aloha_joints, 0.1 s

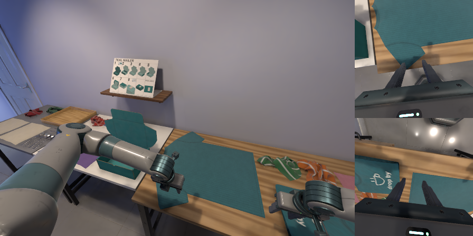R joints 86 53 -110 122 -124 67 -102, 568 -266 986, 32 1 -95, -2 100 0, 58. L joints 76 45 -102 130 49 -80 92, 519 195 977, 33 0 -95, 2 -100 0, 57. Torso joints 862. Base. Head 20 30. Camera 141 31 1612, 81 30 -50, 34 -94 0
[1.334, 0.790, -1.778, 2.260, 0.857, -1.392, 1.602, 0.45, 1.495, 0.917, -1.913, 2.129, -2.172, 1.167, -1.781, 0.45, 0.862, 0.000, 0.000, 0.000, 0.350, 0.524]

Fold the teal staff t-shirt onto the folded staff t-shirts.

[1.240, 0.842, -1.820, 2.281, 0.670, -1.361, 1.634, 0.42, 1.407, 0.851, -1.917, 2.034, -2.305, 1.116, -1.738, 0.43, 0.862, 0.000, 0.000, 0.000, 0.350, 0.524]
